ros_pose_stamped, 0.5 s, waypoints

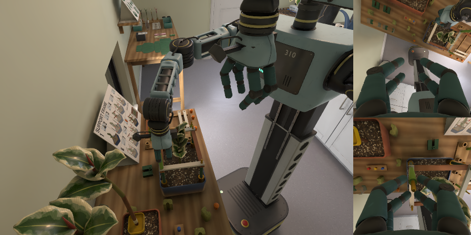R 547 -39 280, -1 -4 -100, -35 -94 4, 19, tips 19 -17 131, 19 18 131, -19 12 129, -19 -9 129. L 404 139 594, 0 0 -100, 0 -100 0, 30, tips 19 23 131, 19 -23 131, -19 -23 131, -19 23 131. Base. Camera 676 389 834, -31 -69 -65, -89 45 -6
right_pose: {position: {x: 0.5475, y: -0.0388, z: 0.2801}, orientation: {x: 0.984, y: -0.177, z: -0.002, w: 0.021}}
right_gripper: {position: 0.0187}
right_thumb: {thumb_x: 0.0187, thumb_y: -0.0169, thumb_z: 0.1310}
right_index: {index_x: 0.0186, index_y: 0.0180, index_z: 0.1313}
right_middle: {middle_x: -0.0186, middle_y: 0.0117, middle_z: 0.1288}
right_ring: {ring_x: -0.0186, ring_y: -0.0095, ring_z: 0.1287}
left_pose: {position: {x: 0.4042, y: 0.1394, z: 0.5942}, orientation: {x: -1.000, y: 0.000, z: 0.001, w: 0.000}}
left_gripper: {position: 0.0300}
left_thumb: {thumb_x: 0.0186, thumb_y: 0.0231, thumb_z: 0.1310}
left_index: {index_x: 0.0186, index_y: -0.0231, index_z: 0.1314}
left_middle: {middle_x: -0.0186, middle_y: -0.0231, middle_z: 0.1314}
left_ring: {ring_x: -0.0186, ring_y: 0.0231, ring_z: 0.1314}
base: {forward: 0.0000, left: 0.0000, turn_left: 0.000}

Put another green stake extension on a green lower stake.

right_pose: {position: {x: 0.5519, y: -0.0523, z: 0.3401}, orientation: {x: 0.984, y: -0.177, z: -0.002, w: 0.021}}
right_gripper: {position: 0.0256}
right_thumb: {thumb_x: 0.0187, thumb_y: -0.0206, thumb_z: 0.1310}
right_index: {index_x: 0.0186, index_y: 0.0219, index_z: 0.1307}
right_middle: {middle_x: -0.0186, middle_y: 0.0196, middle_z: 0.1306}
right_ring: {ring_x: -0.0186, ring_y: -0.0200, ring_z: 0.1312}
left_pose: {position: {x: 0.4045, y: 0.1393, z: 0.5942}, orientation: {x: -1.000, y: 0.000, z: 0.000, w: 0.001}}
left_gripper: {position: 0.0291}
left_thumb: {thumb_x: 0.0186, thumb_y: 0.0231, thumb_z: 0.1303}
left_index: {index_x: 0.0186, index_y: -0.0228, index_z: 0.1315}
left_middle: {middle_x: -0.0186, middle_y: -0.0229, middle_z: 0.1315}
left_ring: {ring_x: -0.0186, ring_y: 0.0229, ring_z: 0.1315}
base: {forward: -0.0003, left: 0.0003, turn_left: 0.000}
